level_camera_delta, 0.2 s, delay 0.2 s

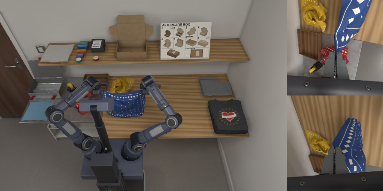R -26 1198 1105, -9 88 47, -6 46 -88, 2. L -376 1197 1110, 1 88 48, -2 48 -88, 2. Base. Camera 2449, -2 75 66, 100 3 0

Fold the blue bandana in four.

R510524454501500506501 L488524454500500499499 B500500500
